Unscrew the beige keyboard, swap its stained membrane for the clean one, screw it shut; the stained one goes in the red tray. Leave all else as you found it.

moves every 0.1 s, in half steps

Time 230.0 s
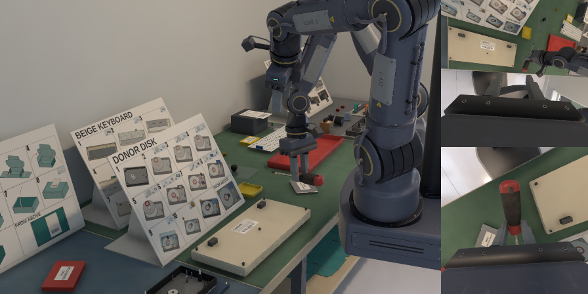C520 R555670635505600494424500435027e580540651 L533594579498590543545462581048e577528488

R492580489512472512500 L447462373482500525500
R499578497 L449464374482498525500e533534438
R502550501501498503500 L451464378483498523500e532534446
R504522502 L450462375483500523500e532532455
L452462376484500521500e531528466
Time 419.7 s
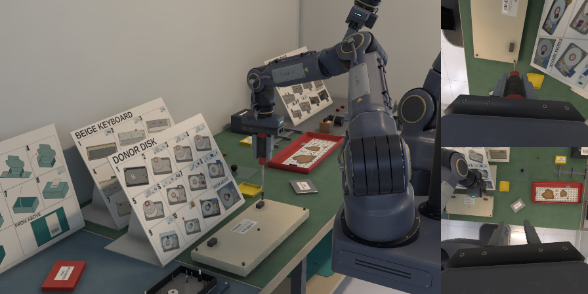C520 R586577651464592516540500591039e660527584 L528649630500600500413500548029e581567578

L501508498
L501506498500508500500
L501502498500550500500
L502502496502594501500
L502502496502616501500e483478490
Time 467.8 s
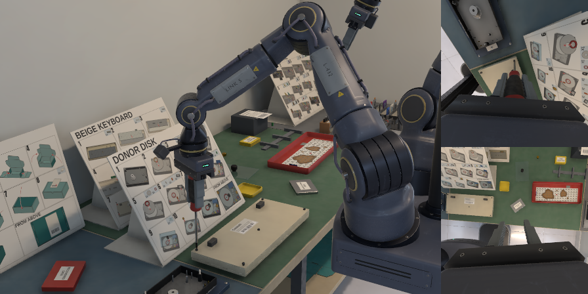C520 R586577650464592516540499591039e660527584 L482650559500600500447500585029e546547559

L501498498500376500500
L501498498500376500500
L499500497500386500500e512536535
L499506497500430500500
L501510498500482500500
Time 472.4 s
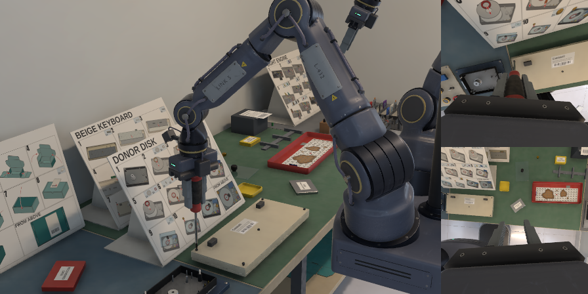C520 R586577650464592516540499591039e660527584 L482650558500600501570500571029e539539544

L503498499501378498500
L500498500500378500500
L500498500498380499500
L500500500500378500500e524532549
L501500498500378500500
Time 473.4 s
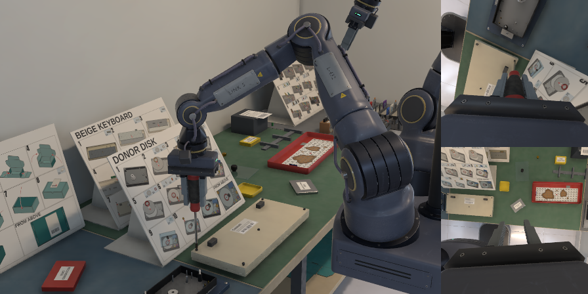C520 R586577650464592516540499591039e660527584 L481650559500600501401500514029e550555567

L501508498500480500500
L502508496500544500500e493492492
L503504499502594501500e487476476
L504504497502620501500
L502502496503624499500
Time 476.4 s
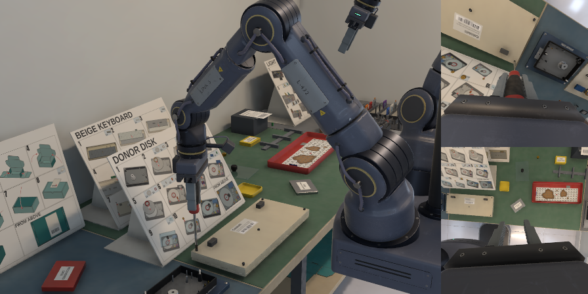C520 R586577650464592516540499591039e660527584 L481651559500600500477500403029e523538520

L501492498500450500500
L502494496500404500500
L503496499500380500500
L503498499500380500500e526496539
L503498499500378500500
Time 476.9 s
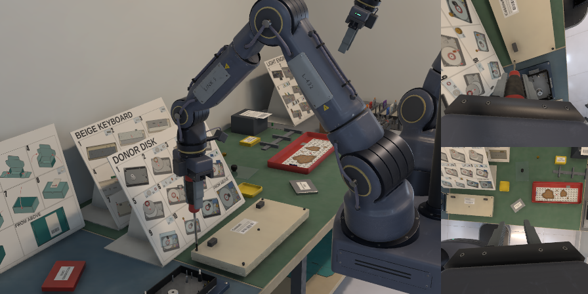C520 R586576650464592516540499591039e660527584 L481650558500600500554500416029e527537526

L504498497500380500500
L502498496500376500500e524502542
L501498498500380500500
L503498499500382500500
L504500497500380500500e525508545
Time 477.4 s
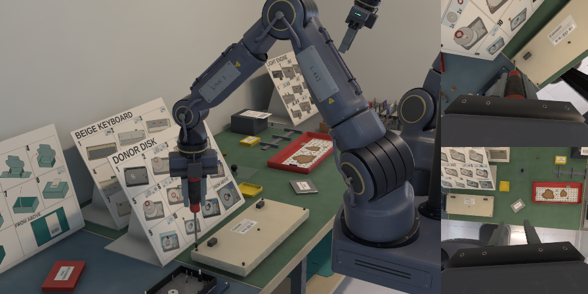C520 R586576650464592516540499591039e660527584 L481650558500600501597500523029e534537537

L503500499501380498500
L503498499501380498500
L503498499500378500500e527518550
L503498499500376500500
L502498501500378500500
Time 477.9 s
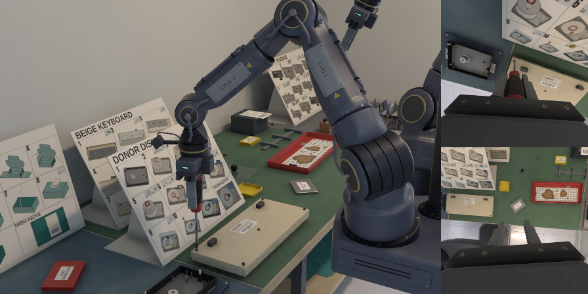C520 R586577650464592516540499591039e660527584 L482650558500600501521499598029e541541549

L500500500501380498500e525530549
L500500500501380498500
L501498498500378500500
L503498499500376500500
L501500498501376498500e519538544
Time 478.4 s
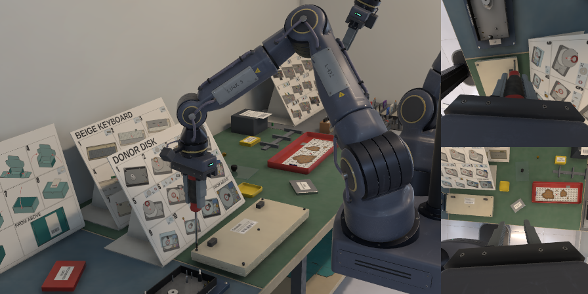C520 R586577650464592516540499591039e660527584 L482650559500600501428499570029e548549561

L498500499501380498500
L498500499500386500500
L501504498500430500500
L502510496500474500500
L502510496
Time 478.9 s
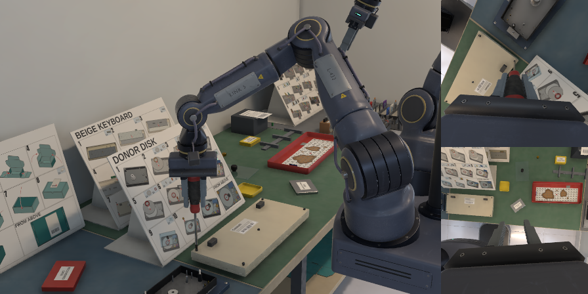C520 R586576650464592516540500591039e660527584 L481651559500600500400500501029e550556568

hold
hold
L503508499500550500500e493492490
L503508499500600500500e487476476
L503506499500622500500e481466465
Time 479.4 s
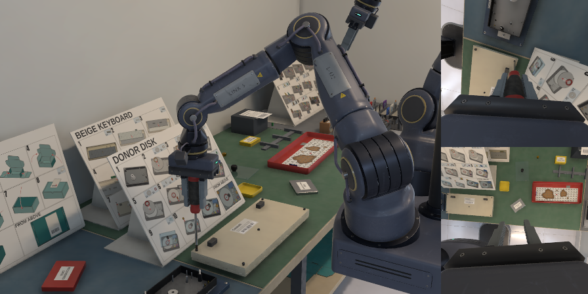C520 R586577650464592516540500591039e660527584 L482651559500600500410500544029e549554566

L502506496503624499500
L502506496503626499500e474464457
L502506496503624499500
L502506496502624501500
L502506496503624499500e472474451
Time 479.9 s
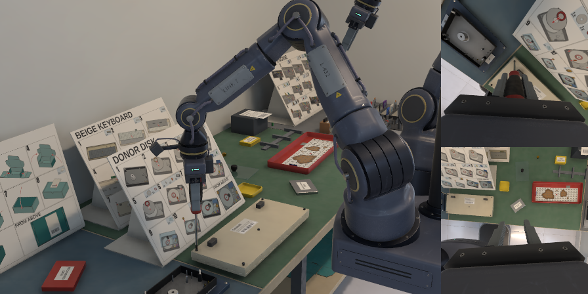C520 R586577650464592516540500591039e660527584 L482651558500600500501500600029e543544555

L501506498501626498500
L501506498500628500500
L501506498502626501500
L502506496503620499500e469484452
L501506498503592499500
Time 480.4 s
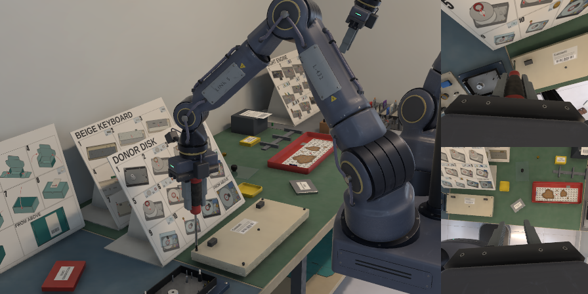C520 R586576650464592516540500591039e660527584 L481651558500600500588500547029e537539543

L501500498500464500500
hold
hold
hold
hold
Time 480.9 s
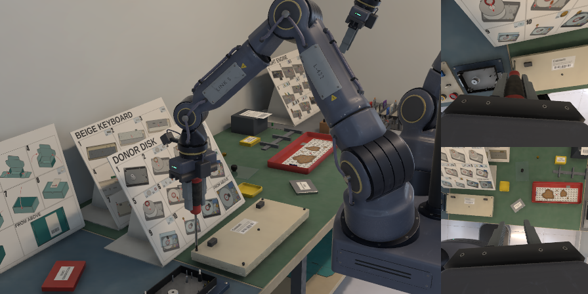C520 R586577650464592516540500591039e660527584 L481651558500600500574500567029e538540545

L501500498500506500500
L501498498500510500500
L501488498502508501500
L502476496502496501500
L512470493500458500500
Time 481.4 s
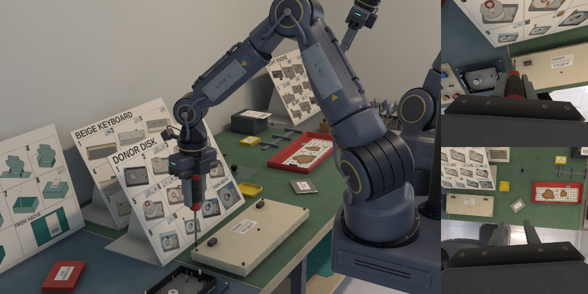C520 R586576650464592516540499591039e660527584 L481649558500600501576500565029e538538543

L525472485500420500500
L537480478500400500500e552492522
L545492470500398500500e552496526
L554498466500398500500e554498525
L557500463500398500500e556498522
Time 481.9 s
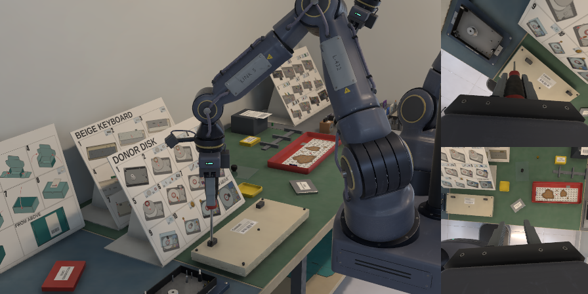C520 R586577650464592516540499591039e660527584 L493645551499600500492500600029e551536548

L560500462501398498500e556500522
L560500462501396498500
L556498465500396500500
L548498467498398499500
L539498474500398500500e545526536
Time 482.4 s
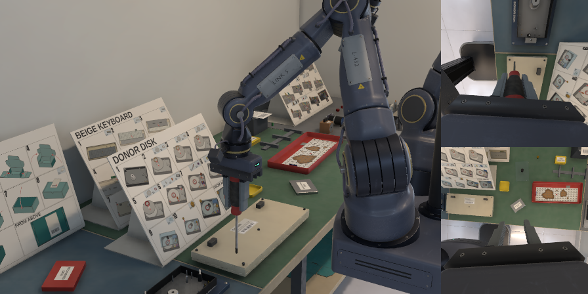C520 R586577650464592516540499591039e660527584 L507645542500600500414500552029e566537554

L529500480500404500500e537532539
L517502488500438500500e519522526
L504504495e501510512
hold
hold
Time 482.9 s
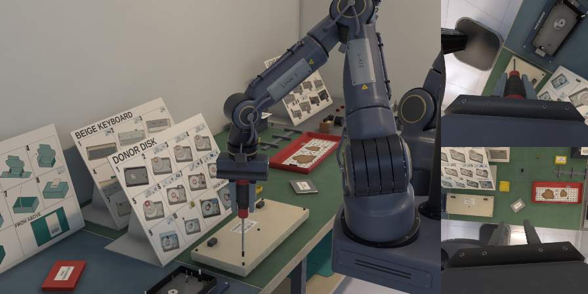C520 R586577650464592516540500591039e660527584 L509646541500600500402500517029e571542560

hold
L501510498501500498500
L502522496
L502522496
L501512498
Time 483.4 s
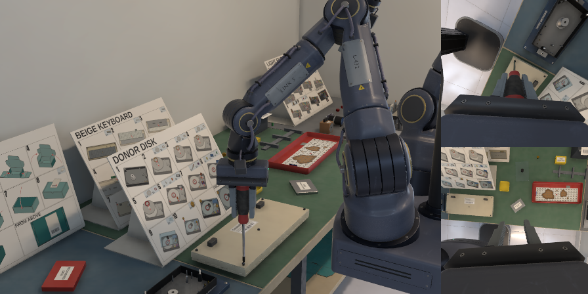C520 R586577650464592516540500591039e660527584 L509650541500600500402500517029e568543560

L500508500
L501506498502508501500
L502504496502550501500
L502504496502596501500
L502504496500620500500e473462445
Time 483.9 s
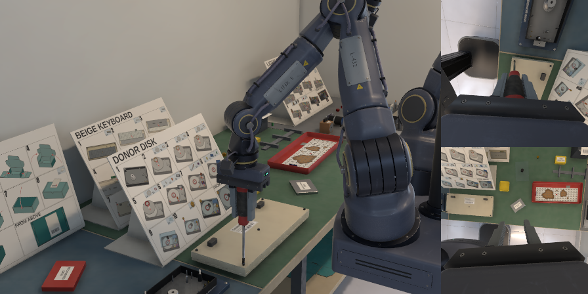C520 R586577650464592516540500591039e660527584 L510650540500600500419500559029e565539555

L502504496500622500500
L502504496500624500500
L502504496501626498500
L502504496503624499500e464474436
L502504496503624499500
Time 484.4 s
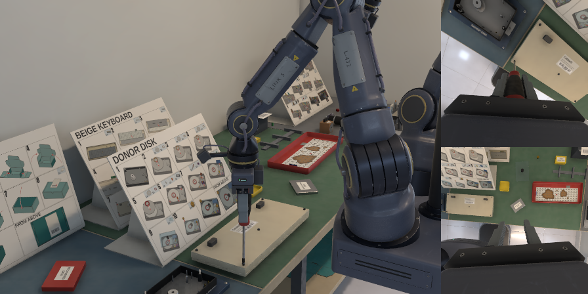C520 R586577650464592516540500591039e660527584 L510650540500600500518500598029e558530540

L502504496502624501500
L502504496500624500500
L502504496501626498500
L500504496501626498500e465494448
L500504496503622499500
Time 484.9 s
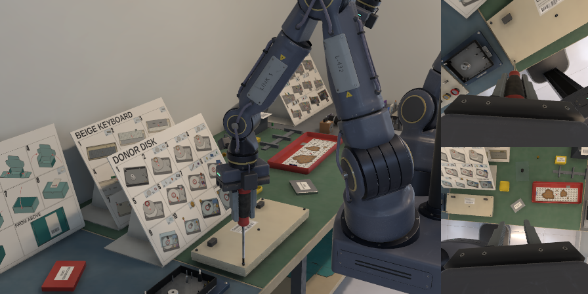C520 R586577650464592516540500591039e660527584 L509650540500600500593500536029e550526524

L501504498502622501500
L501504498500624500500e471502462
L501504498500624500500
L501504498500624500500
L501504498500624500500
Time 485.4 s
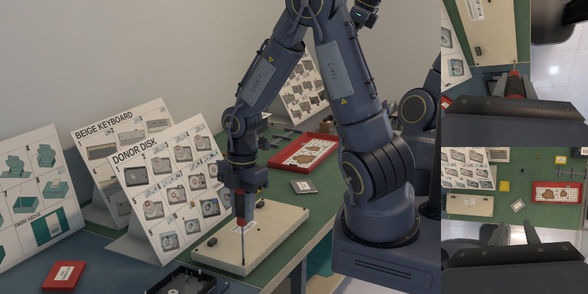C520 R586577650464592516540500591039e660527584 L509650540500600500566500425029e543526513

L501504498501622498500e476506471
L501504498501626498500
L501504498500622500500
L501504498502614501500
L501504498502574501500
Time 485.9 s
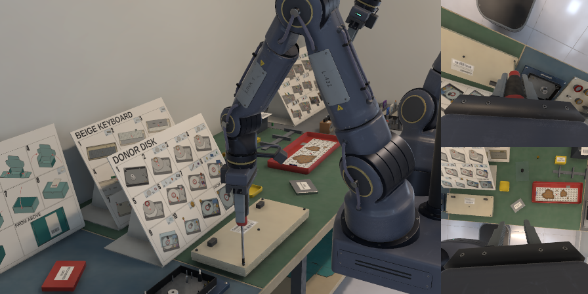C520 R586576650464592516540500591039e660527584 L509650540500600501466501406029e538528505

hold
L501504498500506500500
hold
hold
L501498498
L503492499500492500500
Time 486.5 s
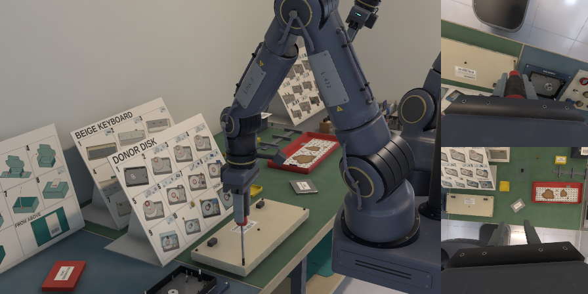C520 R586577650464592516540499591039e660527584 L509650540500600501461501408029e537528504

L501492498500450500500
L501494498498406499500e518492522
L501498498498382499500
L503498499500378500500
L504500497500376500500
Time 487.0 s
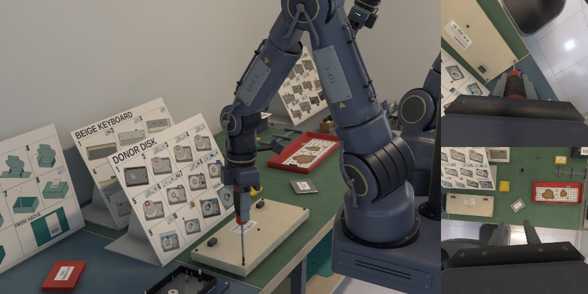C520 R586576650464592516540499591039e660527584 L509649540500600501539501408029e541526508

L502498496500378500500e521494534
L502498496498380499500
L503498499498378499500
L503500499500378500500
L503500499500378500500e526500543
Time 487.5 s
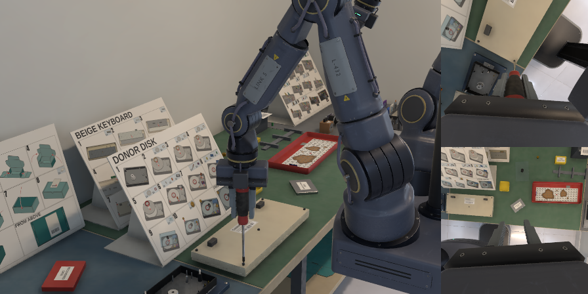C520 R586577650464592516540499591039e660527584 L509649540500600500600500495029e547525518

L503498499501378498500
L503498499501378498500e529504551
L503500499500380500500
L502500501498380499500
L502498501499382497500
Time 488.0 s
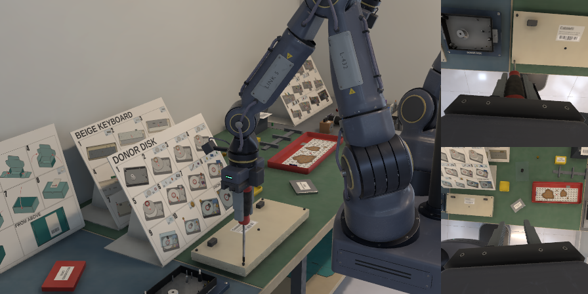C520 R586576650464592516540499591039e660527584 L510649540500600500547500588029e554527531

L502498501500380500500
L502500501500380500500e533524562
L503500499500378500500
L500498500500378500500
L498498499500376500500
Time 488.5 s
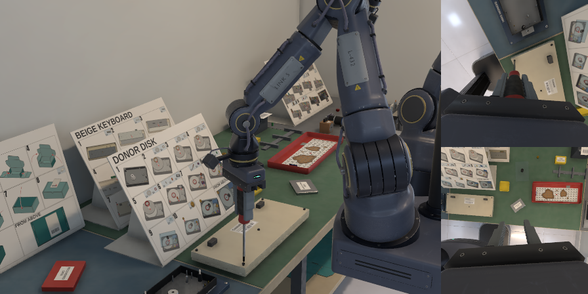C520 R586577650464592516540499591039e660527584 L510649541500600500442500582029e563533547

L498500499501376498500e526544567
L499500497501388498500
L501504498500430500500
L501510498500482500500
L502508496500546500500
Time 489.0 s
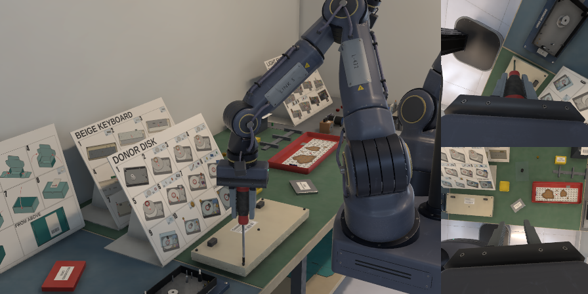C520 R586577650464592516540500591039e660527584 L509650541500600500402500519029e566542559

L503504499500596500500
L504502497502618501500e474460443
L502502496503624499500
L502502496503626499500
L502504496503626499500
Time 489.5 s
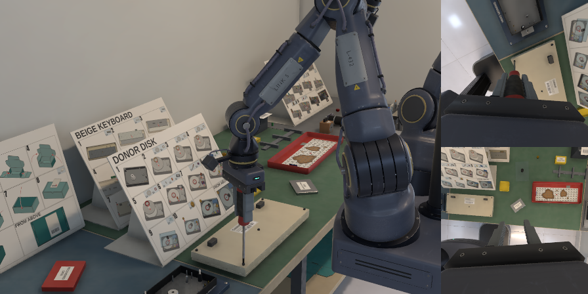C520 R586577650464592516540500591039e660527584 L510650540500600500464500593029e560532545

L502504496502622501500
L502504496502624501500e468480441
L502504496501624498500
L501504498501622498500
L502504496503624499500
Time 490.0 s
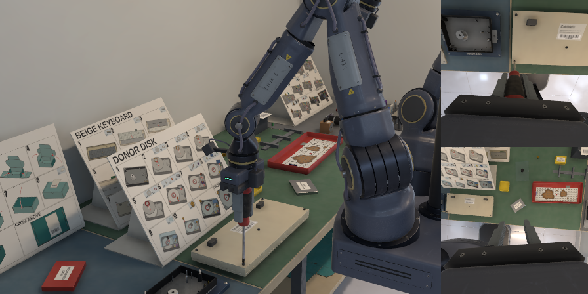C520 R586577650464592516540500591039e660527584 L510650540500600500567500574029e552527530

L502504496503626499500
L501504498503622499500e469498452
L501504498500624500500
L501504498500624500500
L501504498503622499500
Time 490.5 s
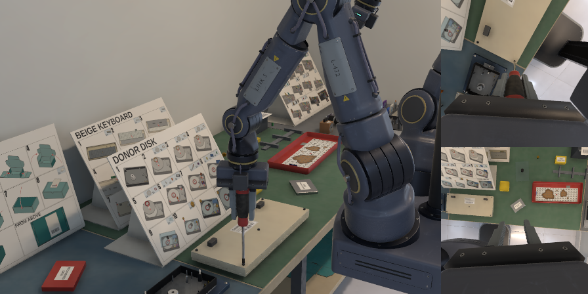C520 R586577650464592516540500591039e660527584 L509650540500600500596500471029e545526517

L501504498503624499500
L501504498500622500500e476504471
L500504500500622500500
L500504500500624500500
L501504498500626500500e481508475
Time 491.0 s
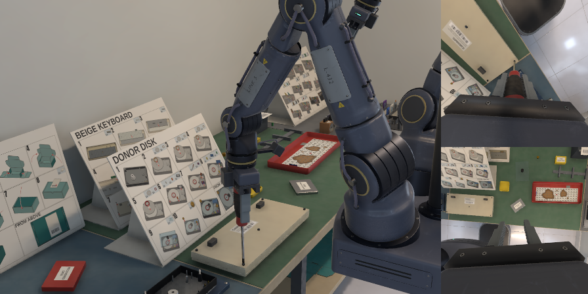C520 R586577650464592516540500591039e660527584 L509650540500600500515500401029e539527508

L501504498502614501500
L501504498500574500500
hold
L501504498500506500500
hold
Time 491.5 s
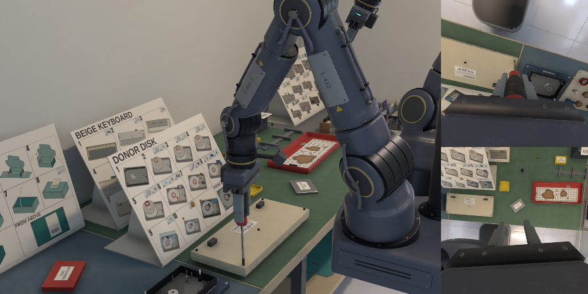C520 R586576650464592516540499591039e660527584 L509650540500600501461501408029e537528504

hold
L501496498
L501492498500492500500
L501492498500450500500
L501494498500404500500
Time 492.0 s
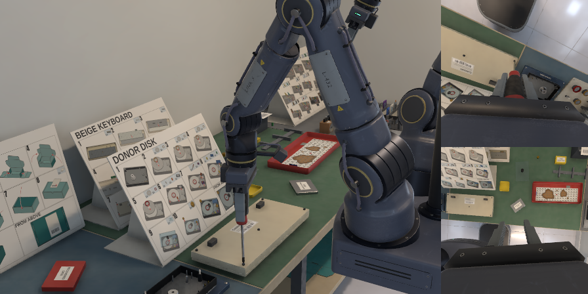C520 R586576650464592516540499591039e660527584 L509650540500600501475501403029e538528504

L503498499500382500500e519492526
L504500497500378500500
L502498496500380500500
L502498496499376497500e520494532
L503498499499380497500
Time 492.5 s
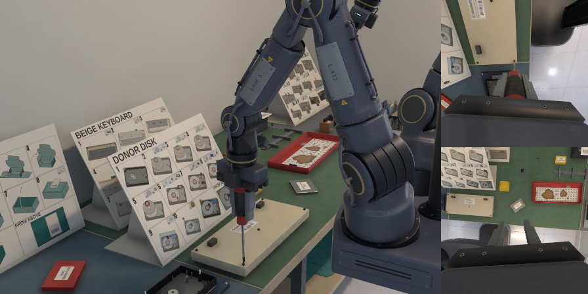C520 R586576650464592516540499591039e660527584 L509649540501600501582500443029e543526511

L503500499500380500500
L503500499500378500500
L503498499500378500500e526500543
L503498499498380499500
L503500499499380497500
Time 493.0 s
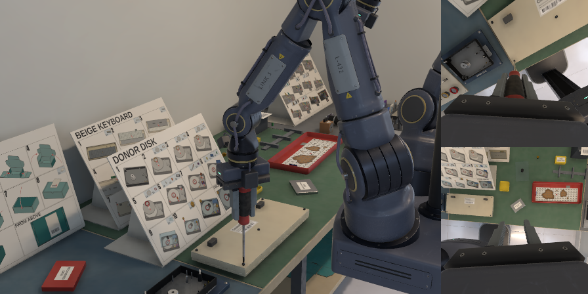C520 R586576650464592516540499591039e660527584 L510649540500600500587500548029e549526521

L502500501501376498500e526506552
L502498501500378500500
L503498499500380500500
L503500499500380500500
L503500499498378499500e532522564
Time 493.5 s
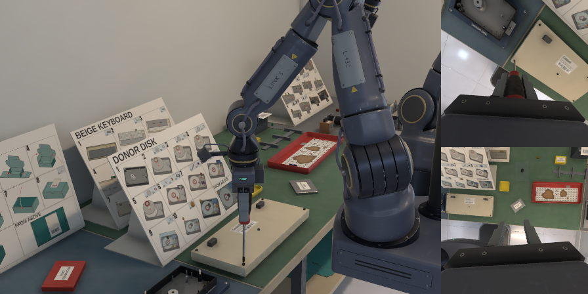C520 R586577650464592516540499591039e660527584 L510649540500600501505499600029e556528535

L500498500498378499500
L499498502500380500500e531532565
L500500500500378500500
L498500499500378500500
L498500499500388500500e522540557
